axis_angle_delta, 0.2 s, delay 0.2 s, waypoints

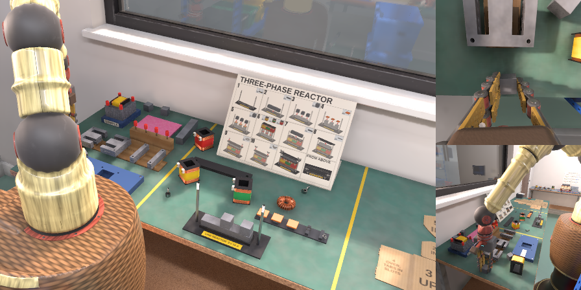R 481 454 29, 1 0 -100, -99 -10 -1, 29. Base. Camera -445 -601 878, 75 35 -56, 46 -89 6

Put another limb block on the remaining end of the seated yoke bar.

position: 0.1 0.0 0.9; rotation: 0.41 0.90 -0.16 0.3; gripper: 0.0
base: 0.0 0.0 0.0
